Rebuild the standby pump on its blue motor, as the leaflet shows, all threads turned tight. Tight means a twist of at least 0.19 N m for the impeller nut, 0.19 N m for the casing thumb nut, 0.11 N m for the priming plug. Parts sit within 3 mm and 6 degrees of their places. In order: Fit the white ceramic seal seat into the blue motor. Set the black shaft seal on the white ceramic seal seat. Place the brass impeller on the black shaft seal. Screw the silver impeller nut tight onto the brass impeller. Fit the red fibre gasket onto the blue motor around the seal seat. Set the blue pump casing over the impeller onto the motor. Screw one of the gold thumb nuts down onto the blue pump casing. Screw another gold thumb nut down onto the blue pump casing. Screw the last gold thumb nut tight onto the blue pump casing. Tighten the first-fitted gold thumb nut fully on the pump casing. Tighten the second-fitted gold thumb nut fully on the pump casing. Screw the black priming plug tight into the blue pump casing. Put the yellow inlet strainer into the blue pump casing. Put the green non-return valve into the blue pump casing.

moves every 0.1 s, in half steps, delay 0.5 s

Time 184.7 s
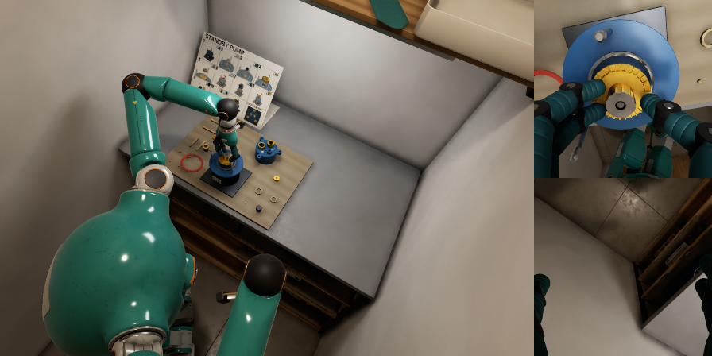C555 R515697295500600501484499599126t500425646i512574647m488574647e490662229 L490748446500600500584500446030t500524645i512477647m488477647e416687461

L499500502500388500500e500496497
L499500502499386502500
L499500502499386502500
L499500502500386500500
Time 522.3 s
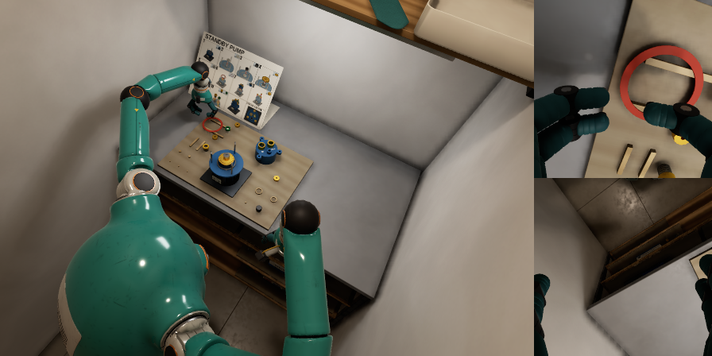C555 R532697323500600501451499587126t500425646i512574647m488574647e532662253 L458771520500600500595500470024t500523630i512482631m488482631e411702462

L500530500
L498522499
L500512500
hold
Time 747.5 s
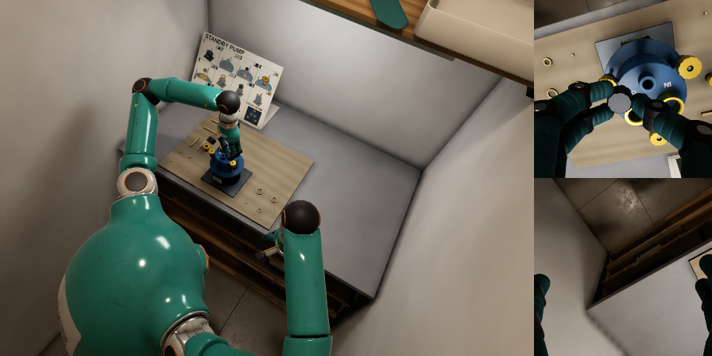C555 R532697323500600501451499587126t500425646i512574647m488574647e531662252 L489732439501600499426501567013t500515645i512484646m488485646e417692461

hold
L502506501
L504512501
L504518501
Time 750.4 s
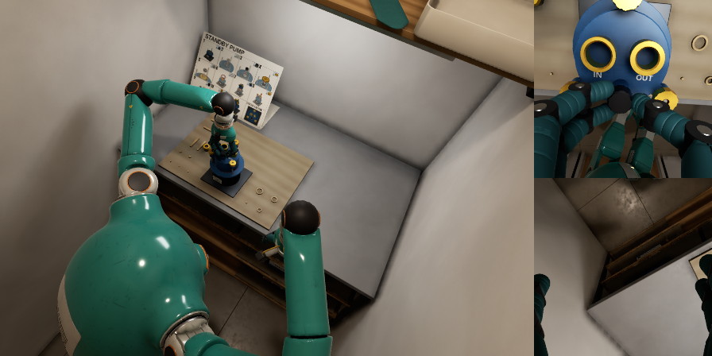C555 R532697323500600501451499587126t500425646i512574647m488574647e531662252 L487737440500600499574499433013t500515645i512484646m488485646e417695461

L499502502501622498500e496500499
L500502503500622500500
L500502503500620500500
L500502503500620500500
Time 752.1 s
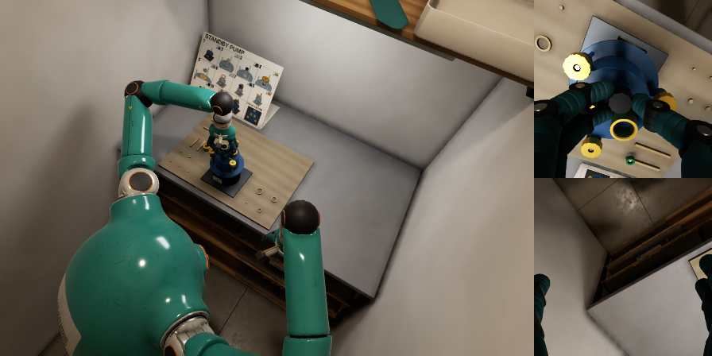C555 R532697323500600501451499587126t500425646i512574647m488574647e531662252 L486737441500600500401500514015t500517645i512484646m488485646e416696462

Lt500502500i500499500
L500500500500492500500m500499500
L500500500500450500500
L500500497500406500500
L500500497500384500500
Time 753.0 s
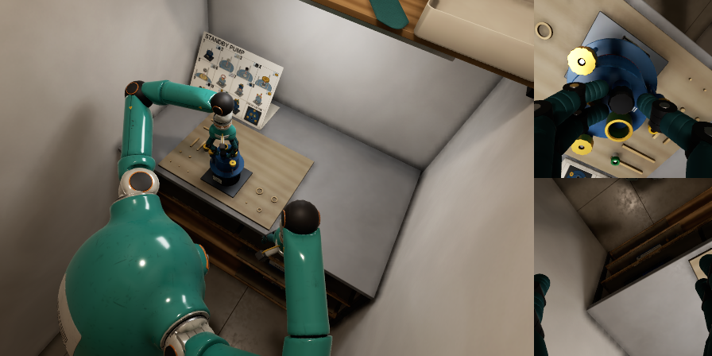C555 R532697323500600501451499587126t500425646i512574647m488574647e531662252 L487738440500600500402500479024t500521646i512480646m488480646e416696462

L503498500500380500500
L503500500499378502500
L502500501499378502500
L502500501500380500500
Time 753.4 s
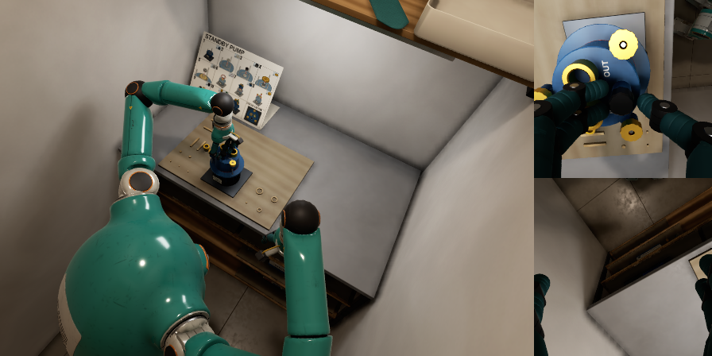C555 R532697323500600501451499587126t500425646i512574647m488574647e531662252 L487738440501600499446500416024t500521646i512480646m488480646e416696462

L502500501500380500500e497492497
L502500501500380500500
L502500501500378500500
L500500503500378500500
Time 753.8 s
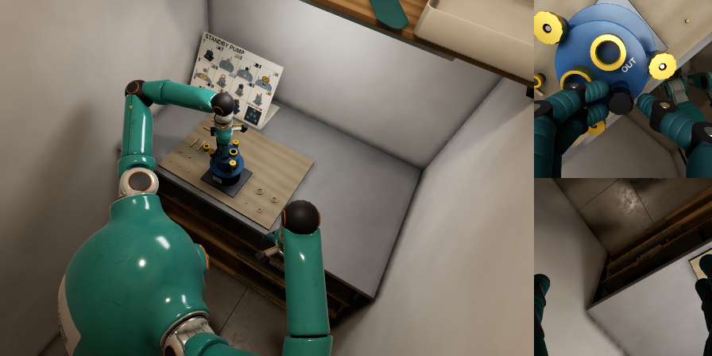C555 R532697323500600501451499587126t500425646i512574647m488574647e531662252 L487738440500600499542499409024t500521646i512480646m488480646e417695461

L500500503500380500500
L500500503500380500500
L499500502499378502500
L499500502499378502500e494492498
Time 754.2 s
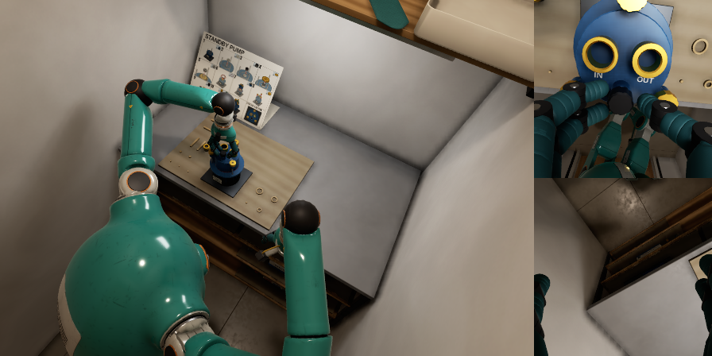C555 R532697323500600501451499587126t500425646i512574647m488574647e531662252 L487738440500600500594499465024t500521646i512480646m488480646e417694461

L499500502500380500500
L497500500500380500500
L497500500500380500500
L498500499500380500500
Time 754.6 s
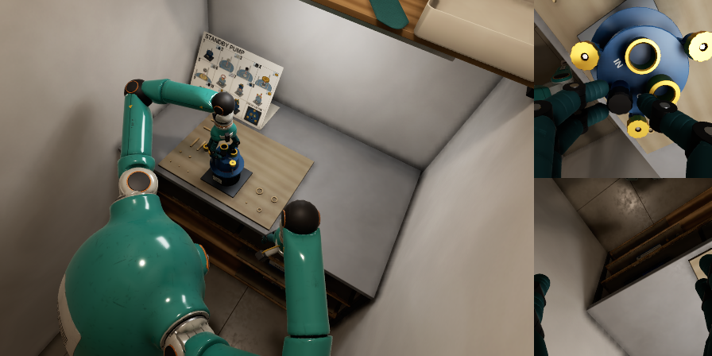C555 R532697323500600501451499587126t500425646i512574647m488574647e531662252 L487738441500600500580500560024t500521646i512480646m488480646e416694461

L498500499499378502500
L498500499499378502500
L498500499500388500500t500495500i500503500m500504500
L498500499500428500500i500504500
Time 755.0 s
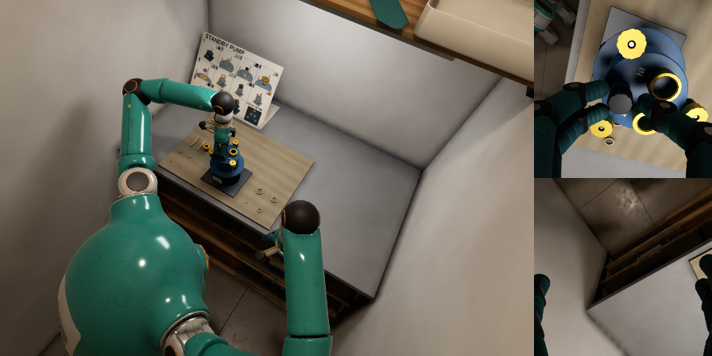C555 R532697323500600501451499587126t500425646i512574647m488574647e531662252 L487738441501600500503500600024t500521646i512480646m488480646e415693461

Lt500495500i500504500m500504500
Lt500499500i500504500m500505500
L500500500500500500500i500504500
Lt500498499i500501500m500501500
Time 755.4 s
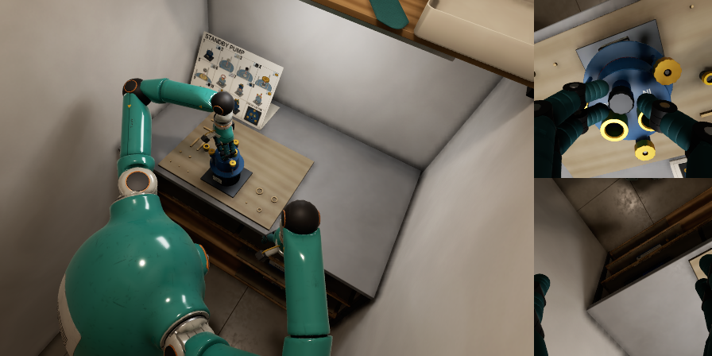C555 R532697323500600501451499587126t500425646i512574647m488574647e531662252 L487738441500600500426500567023t500520646i512480646m488481646e415693461

Lt500492498i500503499m500503499
Lt500487495i500506497m500506497
L500502500500508500500t500485494i500509496m500509496
L502500501500550500500t500487494e497492497
L502500501500594500500t500487495i500510497m500510497
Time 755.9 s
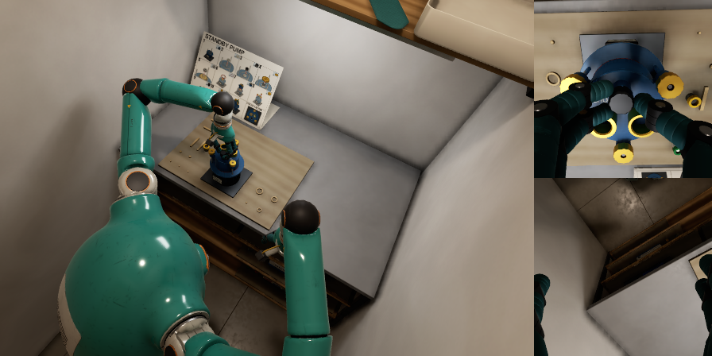C555 R532697323500600501451499587126t500425646i512574647m488574647e531662252 L487737441500600500418500557016t500517646i512484647m488485647e415693461

L503500500500616500500
L503500500500620500500
L503500500500622500500
L503500500501622498500
L503500500501622498500
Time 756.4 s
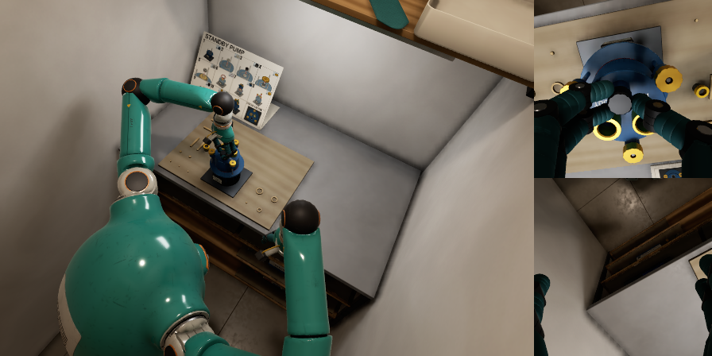C555 R532697323500600501451499587126t500425646i512574647m488574647e531662252 L487738441500600500435500576013t500515645i512484646m488485646e415692460

L501500498500622500500
L501500498500622500500
L501500498500622500500e500498500
L501500498500622500500
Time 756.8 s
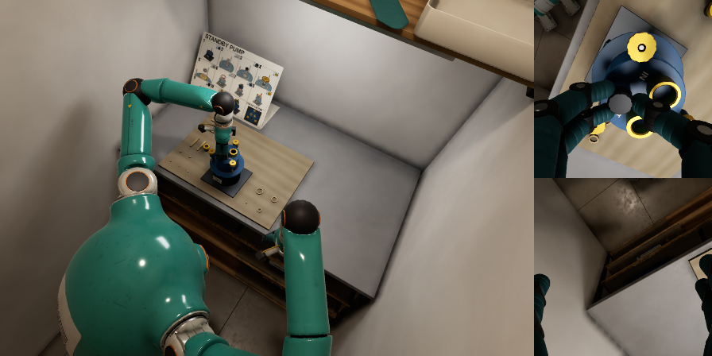C555 R532697323500600501451499587126t500425646i512574647m488574647e531662252 L487738441500600500528500596013t500515645i512485646m488485646e416693461

L501500498501622498500
L500500497501622498500
L498500499500620500500
L498500499500622500500
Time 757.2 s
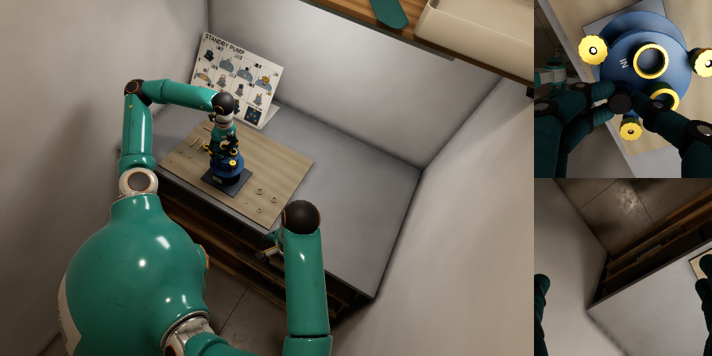C555 R532697323500600501451499587126t500425646i512574647m488574647e531662252 L487738441500600499588500548013t500515645i512485646m488485647e416694461

L498500499500622500500e498498499
L498500499501620498500
L499500502501622498500
L499500502500622500500
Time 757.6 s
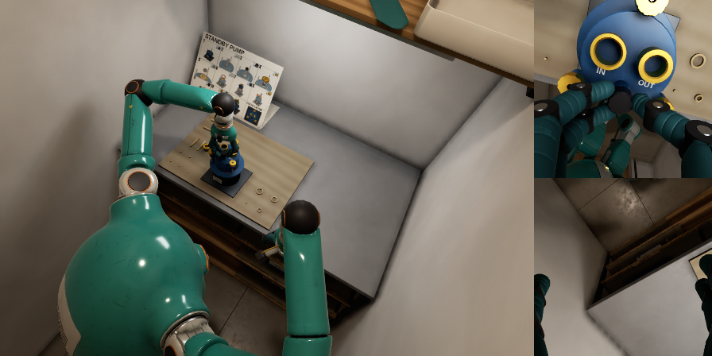C555 R532697323500600501451499587126t500425646i512574647m488574647e531662252 L487738440500600500587500451013t500515645i512485646m488485647e417695461

L499500502500622500500
L499500502500622500500
L499500502500622500500e497500500
L500500503500622500500
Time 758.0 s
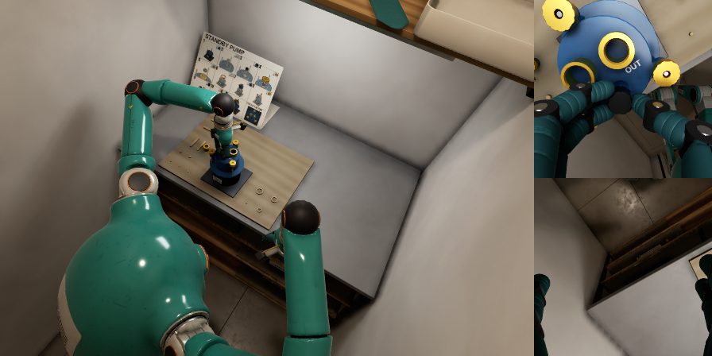C555 R532697323500600501451499587126t500425646i512574647m488574647e531662252 L487738440501600500516500401013t500515645i512485646m488485647e416695461

L500500503500622500500
L500500503500622500500
L500500503500614500500e500502500
L502500501500572500500
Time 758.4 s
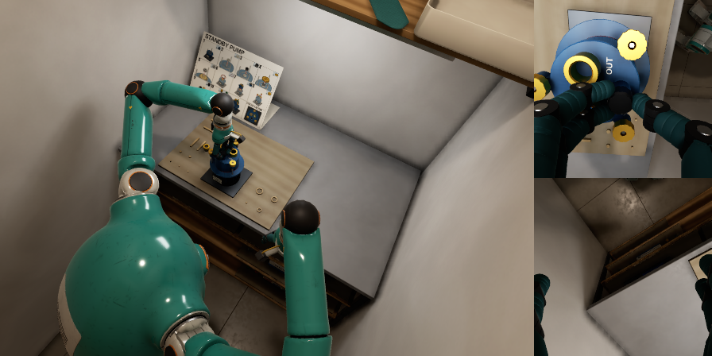C555 R532697323500600501451499587126t500425646i512574647m488574647e531662252 L487738440500600500433500426013t500515646i512485646m488485647e416696462

L502500501500528500500
hold
hold
Lt500490496i500507497m500507497
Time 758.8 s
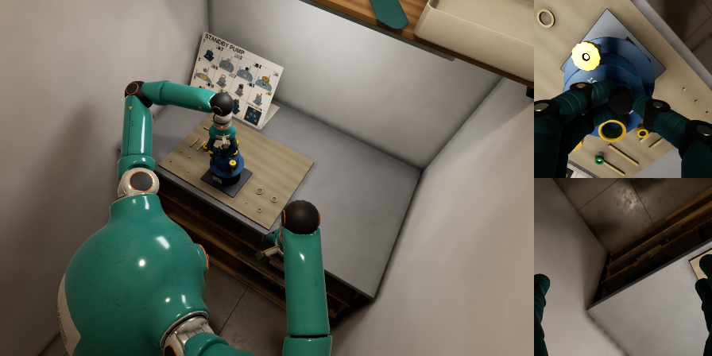C555 R532697323500600501451499587126t500425646i512574647m488574647e531662252 L486738440500600499400500504013t500515646i512485646m488486647e416696462

Lt500497499i500502499m500502499
Lt500501500i500499500m500499500
Lt500502500i500498500m500498500
Lt500503500i500497500m500497500
Lt500504500i500496500m500496500
Lm500496500
Li500498500
L498500499500492500500
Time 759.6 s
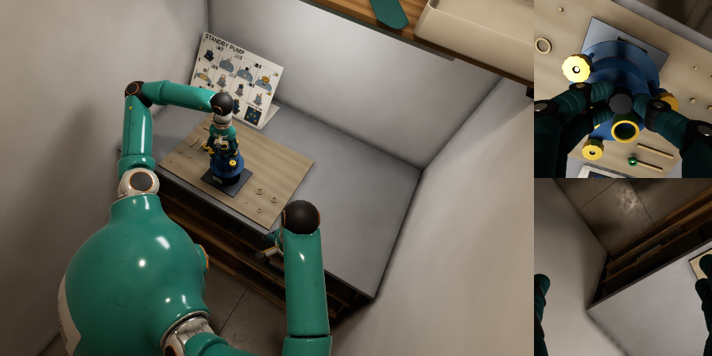C555 R532697323500600501451499587126t500425646i512574647m488574647e531662252 L487738441500600499401500516016t500518646i512483646m488484647e416696462

L500500497500454500500
L500500497500412500500
L501500498500392500500
L501498498500388500500e498494499
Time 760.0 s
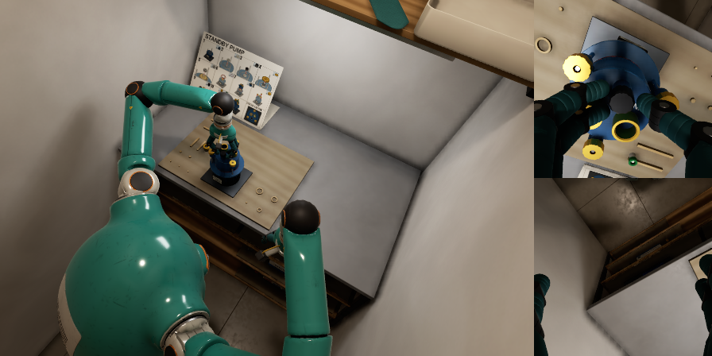C555 R532697323500600501451499587126t500425646i512574647m488574647e531662252 L487738441500600499401500516024t500521646i512480646m488480647e416696462

L501498498500386500500
L501500498500386500500
L501502498500388500500
L503500500500388500500
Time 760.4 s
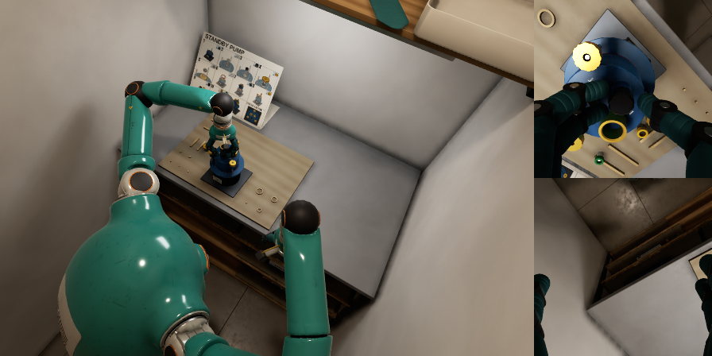C555 R532697323500600501451499587126t500425646i512574647m488574647e531662252 L487738440500600500407500464025t500522646i512480646m488480647e416696462

L502500501500386500500e498494499
L502500501500386500500
L500500500498388499500
L502500501498388499500
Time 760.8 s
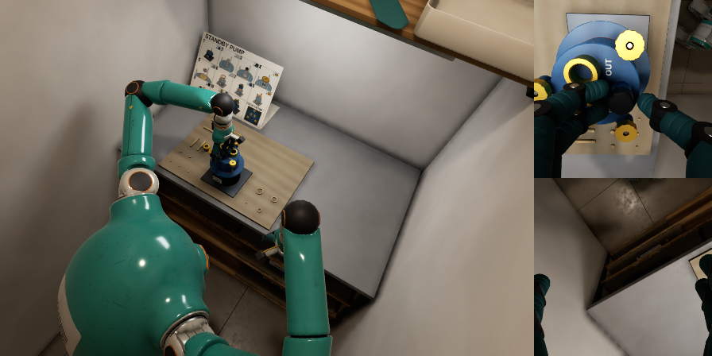C555 R532697323500600501451499587126t500425646i512574647m488574647e531662252 L487738440500600500464500407025t500522646i512480646m488480647e417696462

L502500501499388502500
L502500501499388502500
L502500501500388500500e497492497
L500500503500386500500
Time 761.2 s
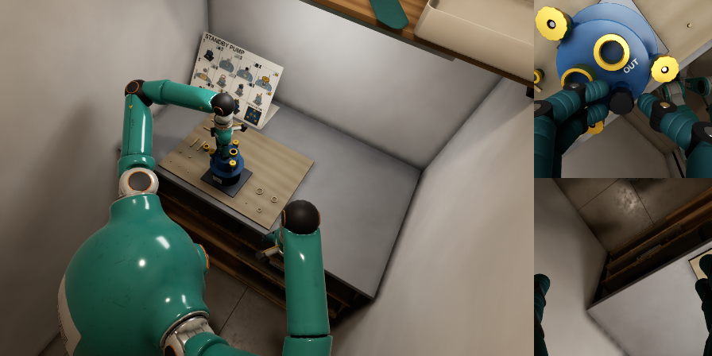C555 R532697323500600501451499587126t500425646i512574647m488574647e531662252 L487738440500600500536500407025t500522646i512480646m488480647e417695461

L499500502500386500500
L499500502499386502500
L500500503499388502500
L500500503500388500500
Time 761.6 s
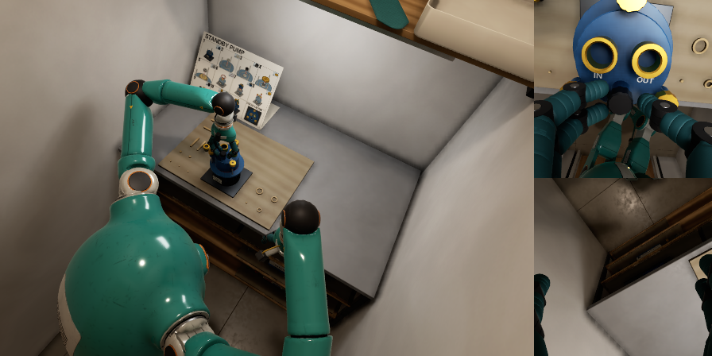C555 R532697323500600501451499587126t500425646i512574647m488574647e531662252 L488738440500600499596499473025t500522646i512480646m488480647e417694461

L499500502500388500500
L497500500500388500500t500501500e498492496
L498500499499388502500
L498500499499388502500
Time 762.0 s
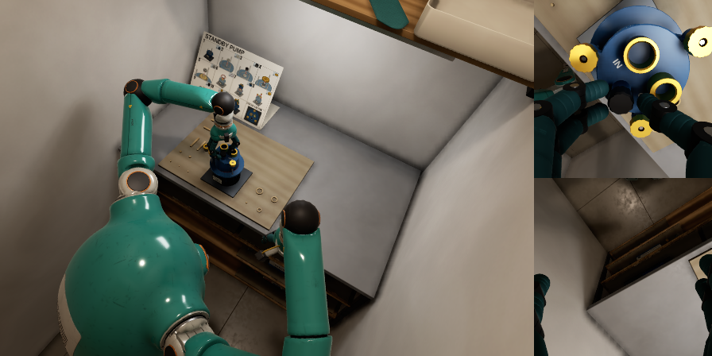C555 R532697323500600501451499587126t500425646i512574647m488574647e531662252 L487738441500600499584500554024t500521646i512480646m488480647e416694461

L497500500500386500500
L497500500500386500500
L498502499500386500500
L498502499499394502500t500496500i500504500m500504500
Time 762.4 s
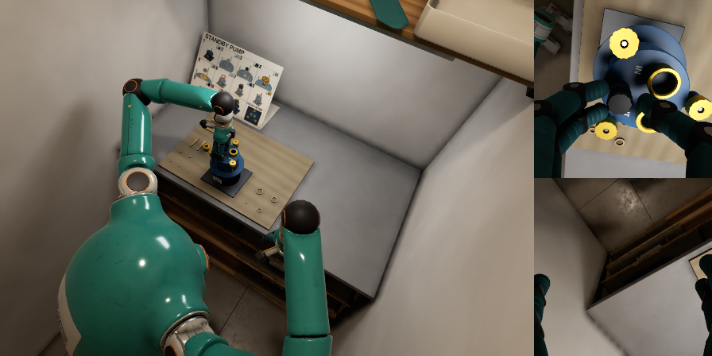C555 R532697323500600501451499587126t500425646i512574647m488574647e531662252 L487738441501600500517500599024t500521646i512480646m488480647e416693461

L500500500499434502500t500495500i500505500m500505500
L500500500500476500500t500495500m500505500
Lt500495500i500505500m500505500
Lt500499500i500499500m500505500
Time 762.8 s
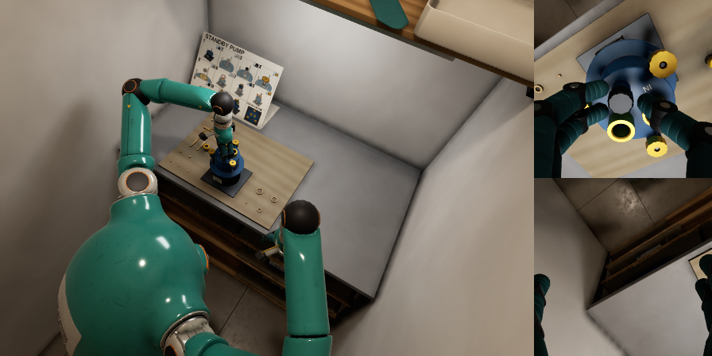C555 R532697323500600501451499587126t500425646i512574647m488574647e531662252 L487738441501600500438500579024t500521646i512480646m488480647e415693461

Lt500497498i500502499m500502499
Lt500492496i500506497m500505497
Lt500488495i500509497m500508496
L500500500500508500500t500491497i500507498m500506498
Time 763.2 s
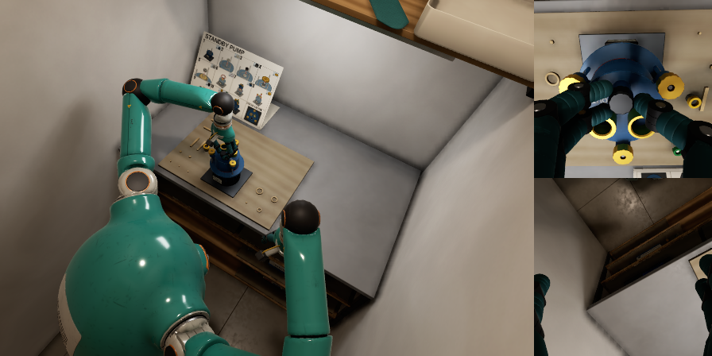C555 R532697323500600501451499587126t500425646i512574647m488574647e531662252 L487738441500600500418500557016t500517646i512484647m488484647e415693461

L502498501500550500500t500491497m500506498e498494499
L502498501500594500500
L503500500500616500500m500507498
L503500500500620500500t500490496i500508497
L503498500501620498500t500489496m500508497
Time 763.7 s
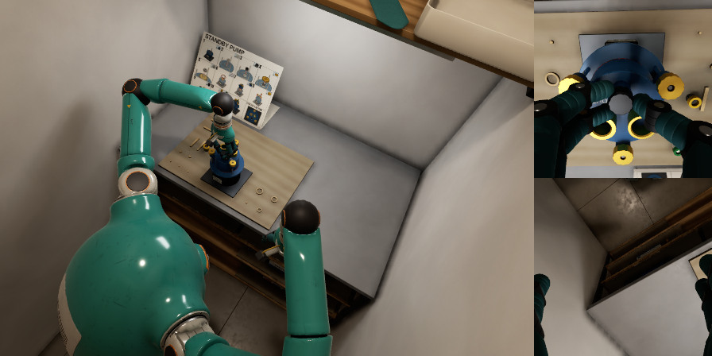C555 R532697323500600501451499587126t500425646i512574647m488574647e531662252 L487738441500600500419500559014t500516645i512485646m488485646e415693461

L503500500501622498500t500488495i500509497m500509497
L503500500500622500500
L501498498500620500500t500488495e503498500
L501498498500620500500
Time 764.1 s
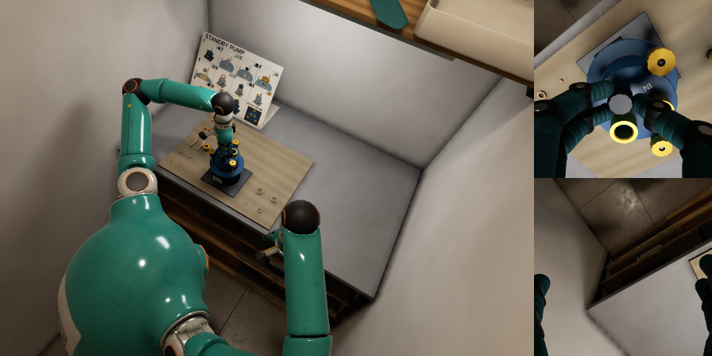C555 R532697323500600501451499587126t500425646i512574647m488574647e531662252 L487738441500600500484500599014t500516645i512485646m488485646e416693461

L501498498501622498500
L501498498501622498500
L501498498500622500500
L501498498500622500500
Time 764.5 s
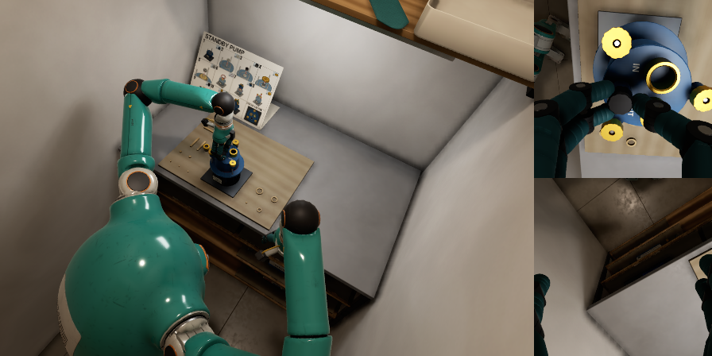C555 R532697323500600501451499587126t500425646i512574647m488574647e531662252 L487738441500600499567500574013t500515645i512485646m488485646e416694461

L498498499501620498500e497496497
L498498499501620498500
L498498499500622500500
L500498500500622500500
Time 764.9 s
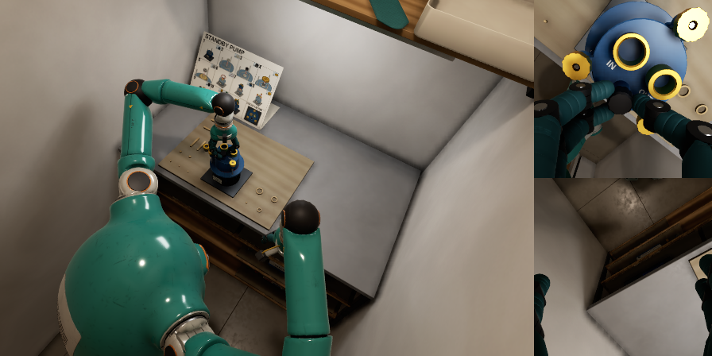C555 R532697323500600501451499587126t500425646i512574647m488574647e531662252 L488738440500600500600500493013t500515645i512485646m488485646e417695461

L500498500500622500500
L499498502500622500500
L499498502498622499500e496498499
L499498502498622499500
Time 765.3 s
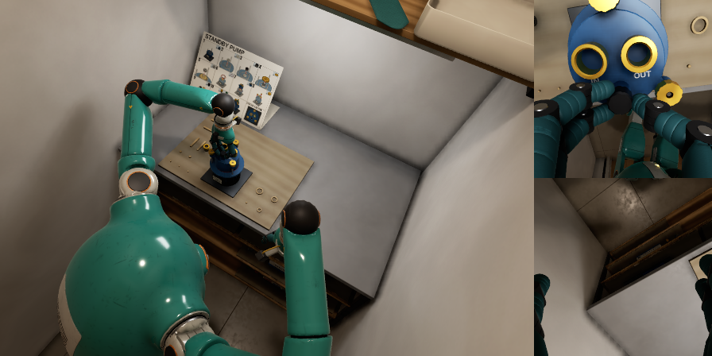C555 R532697323500600501451499587126t500425646i512574647m488574647e531662252 L487738440500600500557500418013t500515645i512485646m488485646e417695461

L499498502501622498500
L499498502501622498500
L500498503500620500500
L500498503500620500500e500500500
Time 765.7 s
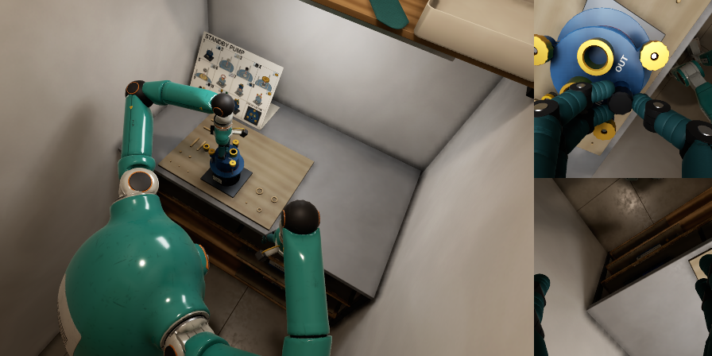C555 R532697323500600501451499587126t500425646i512574647m488574647e531662252 L487738440500600499472499404013t500515645i512485646m488485646e416695461

L502498501500614500500
L502498501500572500500
L502498501500526500500
hold
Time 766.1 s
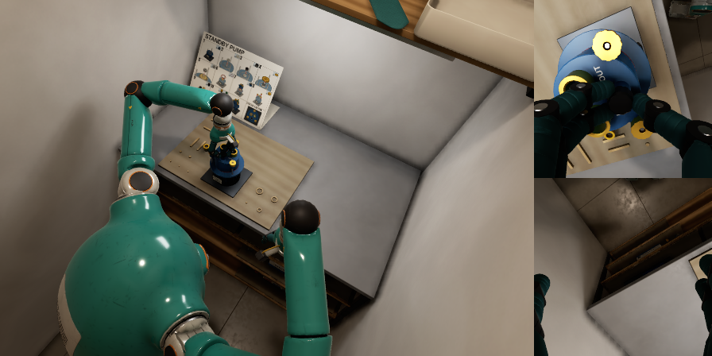C555 R532697323500600501451499587126t500425646i512574647m488574647e531662252 L486738440500600499407500462013t500516645i512485646m488486646e416696462

hold
Lt500491496i500507497m500507497
Lt500497499i500502499m500502499
Lt500501500i500499500m500499500
